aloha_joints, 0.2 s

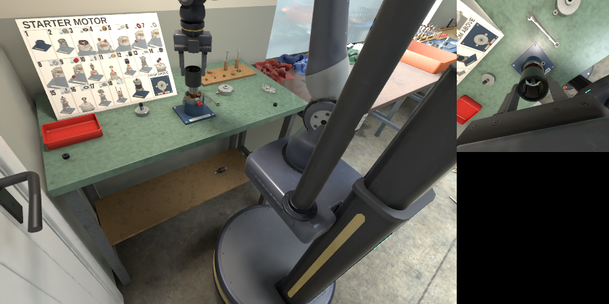R joints -29 26 83 0 70 50, 448 213 1011, 0 0 -100, -36 -93 0, 56. Torso joints 481. Base. Camera -227 519 1353, 59 -43 -69, -51 -85 9
[-0.500, 0.461, 1.453, 0.003, 1.227, 0.872, 0.51, 0.481, 0.000, 0.000, 0.000]

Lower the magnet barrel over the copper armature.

[-0.499, 0.472, 1.469, 0.003, 1.200, 0.871, 0.45, 0.481, 0.000, 0.000, 0.000]
